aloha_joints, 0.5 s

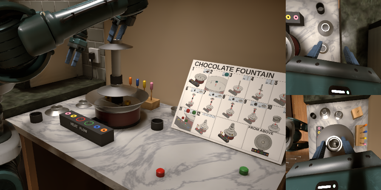R joints 110 9 -95 65 -48 82 -59, 481 66 356, -20 41 -89, 90 43 -1, 51. L joints 100 61 -103 90 -73 107 -149, 400 362 212, -43 -1 -90, -1 100 0, 70. Torso joints 505. Base. Camera -63 -882 487, 55 77 -32, 81 -58 1
[1.740, 1.059, -1.803, 1.573, -1.266, 1.871, -2.609, 0.63, 1.914, 0.152, -1.663, 1.135, -0.838, 1.439, -1.038, 0.47, 0.505, 0.000, 0.000, 0.000]

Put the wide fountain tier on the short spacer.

[1.740, 1.057, -1.803, 1.572, -1.266, 1.871, -2.608, 0.63, 1.843, 0.184, -1.674, 1.191, -0.864, 1.368, -1.052, 0.44, 0.505, 0.000, 0.000, 0.000]
